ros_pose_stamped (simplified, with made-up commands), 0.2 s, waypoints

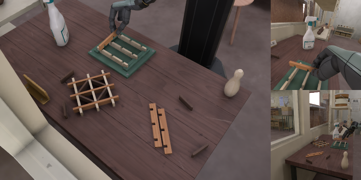R 489 -228 91, 44 -10 -89, -13 -99 5, 2, tips 20 44 148, 31 65 150, 9 65 149, -13 51 67. Base. Camera 1151 296 777, -50 -33 -80, -52 85 -2
pose: {position: {x: 0.4886, y: -0.2281, z: 0.0907}, orientation: {x: 0.972, y: -0.058, z: 0.227, w: 0.037}}
gripper: {position: 0.0024}
thumb: {thumb_x: 0.0195, thumb_y: 0.0435, thumb_z: 0.1485}
index: {index_x: 0.0305, index_y: 0.0647, index_z: 0.1504}
middle: {middle_x: 0.0093, middle_y: 0.0654, middle_z: 0.1493}
ring: {ring_x: -0.0133, ring_y: 0.0514, ring_z: 0.0673}
base: {forward: 0.0000, left: 0.0000, turn_left: 0.000}

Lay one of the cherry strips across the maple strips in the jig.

pose: {position: {x: 0.4881, y: -0.2386, z: 0.0776}, orientation: {x: 0.971, y: -0.061, z: 0.227, w: 0.043}}
gripper: {position: 0.0000}
thumb: {thumb_x: 0.0235, thumb_y: 0.0754, thumb_z: 0.1349}
index: {index_x: 0.0267, index_y: 0.0473, index_z: 0.1426}
middle: {middle_x: 0.0064, middle_y: 0.0503, middle_z: 0.1415}
ring: {ring_x: -0.0132, ring_y: 0.0515, ring_z: 0.0672}
base: {forward: -0.0001, left: 0.0000, turn_left: 0.000}
